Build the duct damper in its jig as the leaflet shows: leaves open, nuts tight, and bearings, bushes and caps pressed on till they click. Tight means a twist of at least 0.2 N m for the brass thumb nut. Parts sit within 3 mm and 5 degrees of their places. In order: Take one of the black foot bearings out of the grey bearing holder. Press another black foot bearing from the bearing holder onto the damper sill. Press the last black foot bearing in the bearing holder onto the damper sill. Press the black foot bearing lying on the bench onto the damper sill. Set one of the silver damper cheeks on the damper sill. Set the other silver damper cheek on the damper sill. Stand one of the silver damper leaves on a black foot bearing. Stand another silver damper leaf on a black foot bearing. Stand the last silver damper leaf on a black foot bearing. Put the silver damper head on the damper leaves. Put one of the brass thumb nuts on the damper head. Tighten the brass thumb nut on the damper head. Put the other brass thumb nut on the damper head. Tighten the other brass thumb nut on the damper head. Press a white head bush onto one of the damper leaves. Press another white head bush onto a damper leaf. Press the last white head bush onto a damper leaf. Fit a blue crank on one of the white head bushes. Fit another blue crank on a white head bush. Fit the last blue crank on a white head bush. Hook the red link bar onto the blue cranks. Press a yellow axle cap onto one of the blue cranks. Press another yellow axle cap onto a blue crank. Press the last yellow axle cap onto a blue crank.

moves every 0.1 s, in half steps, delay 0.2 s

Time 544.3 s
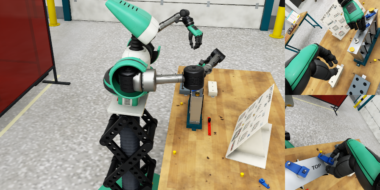C529 R578694644499600502443498582014t515526625i515567625m507543574r490540566l478539559e553646553 L577665705500600500427500568008t515464624i524442625m506442626r490460566l478461559e493663737

R511444482500510500500
R520436467500518500500
R530434447500526500500
R540438430499532498500e485460441
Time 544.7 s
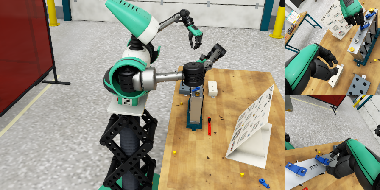C529 R580682641499600502448498586017t515525625i515569626m507543574r490540566l478539559e552641550 L576665706500600500427500568008t515464624i524442625m506442626r490460566l478461559e493663737

R546446418497540500500
R551456412498544501500
R555468406500544500500
R556480405500542500500e471484434
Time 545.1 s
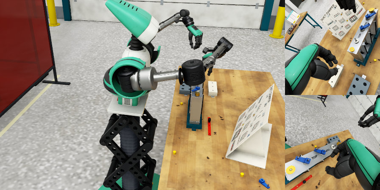C529 R588672627500600501470499595017t515525625i515569626m507543574r490540566l478539559e549634535 L576665705500600500427500568008t515464624i524442625m506442626r490460566l478461559e493663737

R557492402498542501500
R558498401497544500500
R560500400497544500500
R559500398497544500500e474494459
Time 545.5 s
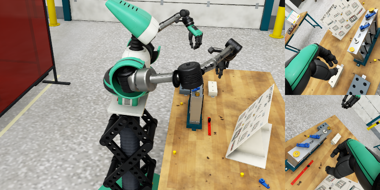C529 R601668606500600502502498600017t515524625i515569626m507543574r490540566l478539559e543633522 L576665705500600500427500568008t515464624i524442625m506442626r490460566l478461559e493663737

R560500397499544498500e475494464
R561498399499544498500e478494471
R560500400498544501500
R559500398498544501500
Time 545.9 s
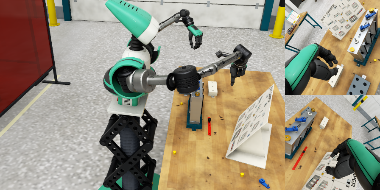C529 R614668584500600501534499594017t515524625i515569626m507543574r490540566l478539559e538632514 L576665705500600500427500568008t515464624i524442625m506442626r490460566l478461559e493663737

R559502398497544500500
R561500399497544500500
R560500400499544498500e502494503
R558500404499542498500
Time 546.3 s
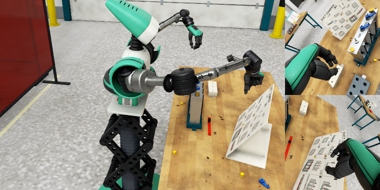C529 R627668562500600500563500578017t515524625i515569626m507543574r490540566l478539559e537633512 L576665705500600500427500568008t515464624i524442625m506442626r490460566l478461559e493663737

R552498416497538500500
R541502432497530500500
R529500456497520500500
R516500475499512498500
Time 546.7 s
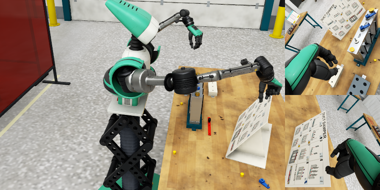C529 R639668543499600501583500556017t515524625i515569626m507543574r490540566l478539559e539633515 L576665705500600500427500568008t515464624i524442625m506442626r490460566l478461559e493663737

R507500490
hold
hold
hold
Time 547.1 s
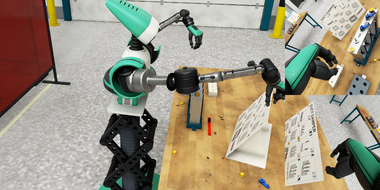C529 R642668537500600500587500550017t515524625i515569626m507543574r490540566l478539559e540633516 L576665705500600500427500568008t515464624i524442625m506442626r490460566l478461559e493663737

B500499500
B500493500
B500482500
R498500494500500500500 B499469499
B499459499
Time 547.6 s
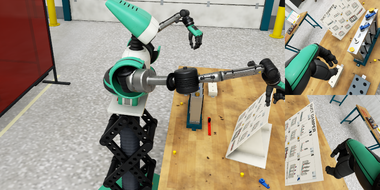C529 R642668537500600500587500550017t515524625i515569626m507543574r490540566l478539559e539633513 L576666705500600499427500568008t515464624i524442625m506442626r490460566l478461559e493663733

B499452499
B499450499
B498453499
B499460500
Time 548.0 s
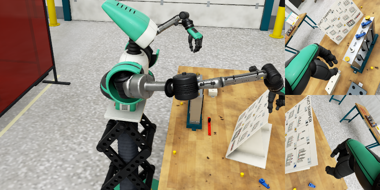C529 R638668517500600500587500549017t515524625i515569626m507543574r490540566l478539559e535633494 L573665685500600500427500569008t515464624i524442625m506442626r490460566l478461559e490663714

B499470500
B499482500
hold
hold
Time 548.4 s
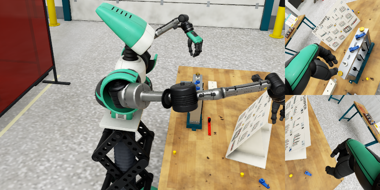C529 R635668500500600500587500549017t515524625i515569626m507543574r490540566l478539559e533633481 L570665668500600500427500569008t515464624i524442625m506442626r490460566l478461559e487663701

hold
hold
hold
hold
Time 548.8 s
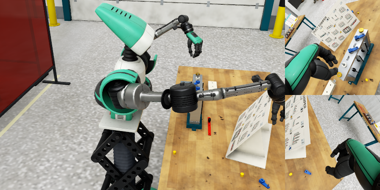C529 R635668502500600500587500549017t515524625i515569626m507543574r490540566l478539559e533633480 L571665670500600500427500569008t515464624i524442625m506442626r490460566l478461559e487663701

hold
hold
hold
hold
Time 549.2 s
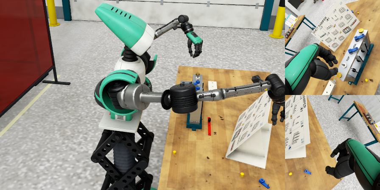C529 R635668501500600500587500549017t515524625i515569626m507543574r490540566l478539559e533633480 L570665669500600500427500569008t515464624i524442625m506442626r490460566l478461559e487663701

R499512498
R498526497
R498552497
R499572498
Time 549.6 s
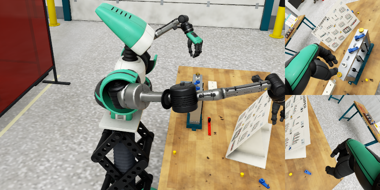C529 R635670501500600500587500549017t515524625i515569626m507543574r490540566l478539559e533634479 L570665670500600500427500569008t515464624i524442625m506442626r490460566l478461559e487663701

R499598498
R498612497500502500500e494542482
R496620498e499540488
R497620500e505546496
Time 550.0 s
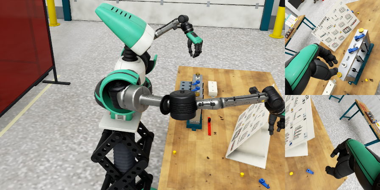C529 R635687501500600500587500549017t515524625i515569626m507543574r490540566l478539559e532642476 L570665669500600500427500569008t515464624i524442625m506442626r490460566l478461559e487663701

R497622500e506554501
R498620501e509554508
R499620498
R500612500
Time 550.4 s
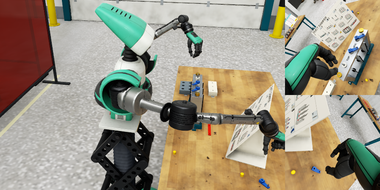C529 R635713500500600500587500548017t515524625i515569626m507543574r490540566l478539559e533653476 L570665669500600500427500569008t515464624i524442625m506442626r490460566l478461559e487663701

R498596501
R498576501
R500552500
R500530500
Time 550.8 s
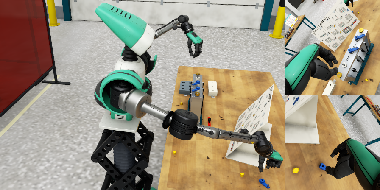C529 R635736500499600500588501548017t515524625i515569626m507543574r490540566l478539559e535665481 L571665669500600500427500569008t515464624i524442625m506442626r490460566l478461559e487663701

hold
R500502500
hold
hold
